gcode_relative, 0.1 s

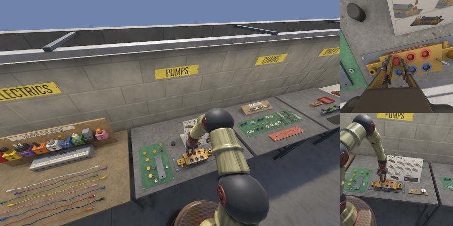R 559 51 86, 0 0 -100, 18 -98 0, 22. Base. Camera 62 198 1058, 72 5 -69, 7 -100 0

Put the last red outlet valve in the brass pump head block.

G91 G1 X0.1 Y0.0 Z-3.3 A0.0 B0.0 C0.0 S17.4
